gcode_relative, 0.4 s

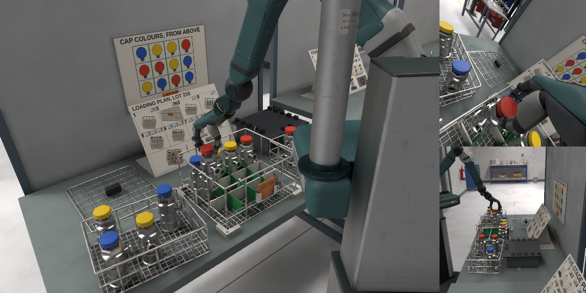R 323 429 974, 2 -1 -100, 52 86 0, 37, tips 16 20 124, 24 73 126, 6 70 125. Base. Camera -559 307 1443, 88 9 -46, 7 -100 -6

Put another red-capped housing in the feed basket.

G91 G1 X0.1 Y-0.3 Z-55.7 A0.0 B0.0 C0.0 S21.7
